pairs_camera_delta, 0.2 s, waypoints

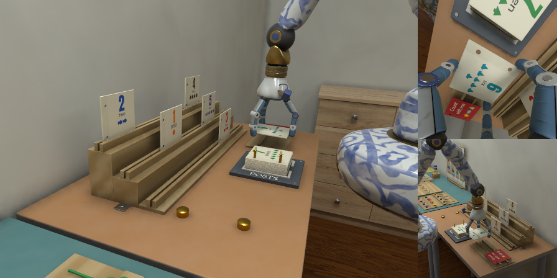R 175 -31 862, -6 94 32, -93 -17 33, 113, tips 0 -65 148, 56 31 146, -56 31 146. Base. Camera 301, 5 -95 -31

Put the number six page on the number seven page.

position x=-11 y=+8 z=-62 rotation rx=-0.3 ry=+0.1 rz=-0.3 grip=-15 thumb thumb_x=+0 thumb_y=+2 thumb_z=+0 index index_x=-9 index_y=-3 index_z=+1 middle middle_x=+9 middle_y=-3 middle_z=+1 | base forward=+0 left=+0 turn_left=+0.0
